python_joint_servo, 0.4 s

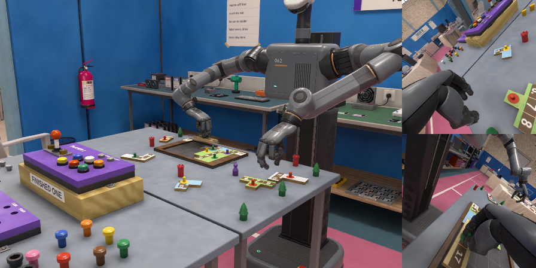R joints -39 71 20 124 113 -77 -81, 283 -355 65, -8 10 -99, 2 100 10, 0, tips 16 40 122, 24 57 126, 6 46 121, -13 42 57. L joints 82 75 -104 116 45 -34 68, 592 173 120, 0 -1 -100, -94 33 -1, 35, tips 17 -21 123, 26 -73 125, 6 -72 125, -13 -40 66. Torso joints 644. Base. Camera 1618 741 511, -74 -62 -25, -64 77 0
right.servo_j([-0.689, 1.235, 0.355, 2.169, 1.978, -1.344, -1.413])
right.gripper.move(0.000)
right.move_thumb(0.016, 0.040, 0.122)
right.move_index(0.024, 0.057, 0.126)
right.move_middle(0.006, 0.046, 0.121)
right.move_ring(-0.013, 0.042, 0.057)
left.servo_j([1.423, 1.304, -1.815, 2.030, 0.780, -0.600, 1.180])
left.gripper.move(0.035)
left.move_thumb(0.017, -0.021, 0.123)
left.move_index(0.026, -0.073, 0.125)
left.move_middle(0.006, -0.072, 0.125)
left.move_ring(-0.013, -0.040, 0.066)
torso.move(0.644)
base.move(0.000, 0.000, 0.000)

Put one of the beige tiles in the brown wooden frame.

right.servo_j([-0.685, 1.232, 0.343, 2.167, 1.973, -1.339, -1.417])
right.move_thumb(0.021, 0.061, 0.114)
right.move_index(0.022, 0.036, 0.117)
right.move_middle(0.006, 0.042, 0.118)
right.move_ring(-0.013, 0.043, 0.056)
left.move_thumb(0.016, -0.021, 0.123)
